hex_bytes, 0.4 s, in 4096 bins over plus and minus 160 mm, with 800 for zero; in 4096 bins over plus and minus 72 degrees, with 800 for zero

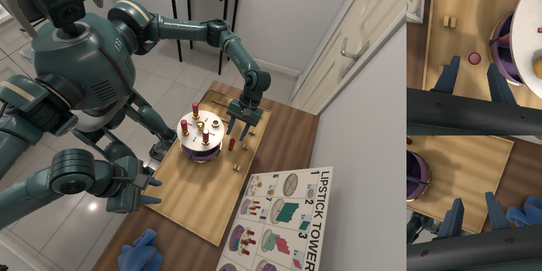R -123 488 115, 47 88 4, 8 0 -100, 34. L 119 597 351, -23 89 -39, -86 0 52, 42. Base. Camera 701, 0 86 50, 100 0 0

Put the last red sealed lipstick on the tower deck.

800800800800800800B157F68009888008008009DC800800800
